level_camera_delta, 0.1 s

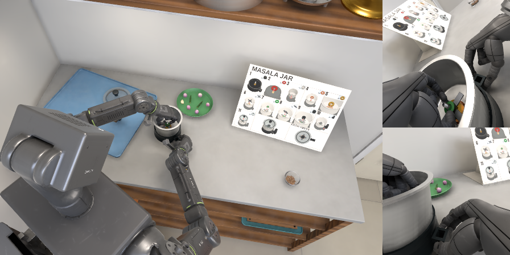R -10 1058 626, -42 71 56, 80 0 60, 16, tips 13 23 104, 20 52 105, 5 52 105, -8 36 47, -18 35 43. L -59 1019 686, 0 100 1, -96 0 -29, 10, tips 15 -23 90, 15 -55 92, 6 -37 54, -9 -35 48, -18 -34 44. Base. Camera 1082, 4 83 55, 100 -5 0

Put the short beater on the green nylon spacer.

R500500500500500500485t502518494i498490497m500492496r500500500l500500500 L500455500500500500501t500500500i500500500m500501506r500501504l500501503 B500500500
